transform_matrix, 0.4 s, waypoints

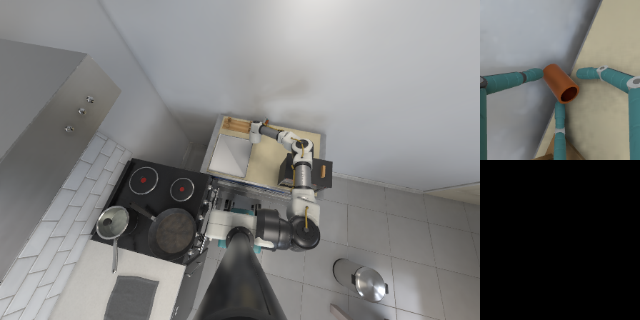R 793 -89 36, 78 -24 -57, -55 17 -82, 53, tips 0 -33 199, 28 16 200, -28 16 200. Camera 34 3 1132, 36 5 -93, 14 -99 0
matrix: -0.296 -0.546 0.784 0.793 -0.955 0.169 -0.244 -0.089 0.001 -0.821 -0.572 0.036; gripper: 0.053; thumb: 0.000 -0.033 0.199; index: 0.028 0.016 0.200; middle: -0.028 0.016 0.200

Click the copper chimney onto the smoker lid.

matrix: -0.297 -0.550 0.780 0.793 -0.955 0.170 -0.244 -0.089 0.002 -0.818 -0.576 0.036; gripper: 0.039; thumb: 0.000 -0.027 0.199; index: 0.021 0.012 0.200; middle: -0.021 0.012 0.200
